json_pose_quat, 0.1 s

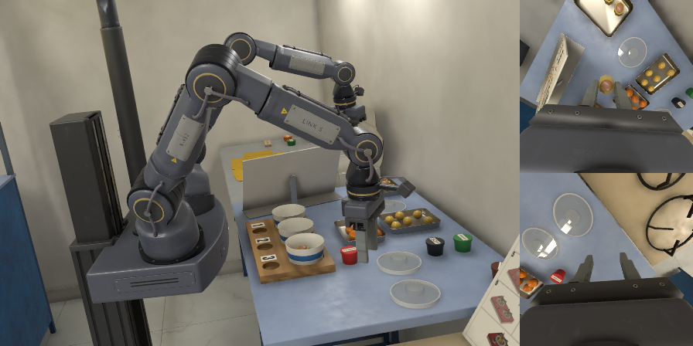R 502 -318 991, 0 0 -100, -50 -86 -1, 49. L 571 264 1070, 5 5 -100, 69 -72 0, 29. Base. Camera 329 -1271 1472, -3 96 -29, 99 0 -11
{"right": {"position": [0.502, -0.318, 0.991], "rotation": [0.003, -0.966, 0.260, -0.002], "gripper": 0.049}, "left": {"position": [0.571, 0.264, 1.070], "rotation": [0.012, -0.927, -0.373, -0.034], "gripper": 0.029}, "base": [0.000, 0.000, 0.000]}

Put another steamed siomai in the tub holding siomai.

{"left": {"position": [0.547, 0.215, 1.056], "rotation": [0.011, -0.942, -0.333, -0.034], "gripper": 0.027}}
